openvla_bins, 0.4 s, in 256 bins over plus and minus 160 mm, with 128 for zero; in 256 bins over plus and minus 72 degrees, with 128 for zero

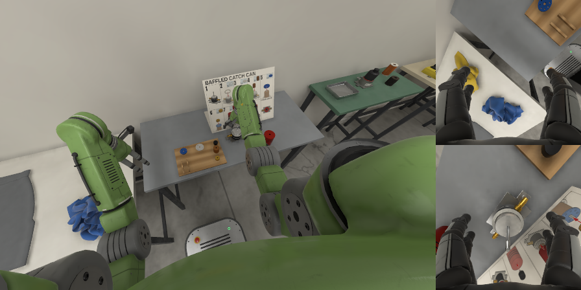R 109 -83 857, 0 54 84, -83 -47 30, 126, tips 18 -73 147, 18 73 146, -18 73 147, -18 -73 147. L -360 45 610, -10 32 94, 81 57 -11, 126, tips 18 74 147, 18 -74 147, -18 -74 147, -18 74 147. Base. Head -17 57. Camera 735, 0 -54 -84

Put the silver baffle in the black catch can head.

113 123 108 134 128 131 200 128 136 128 128 115 128 128 115 128 128 140 128 128 128 128 128 128 128 255 128 128 128 128 128 128 128 128 128 128 128 128 128 128 128 128 128
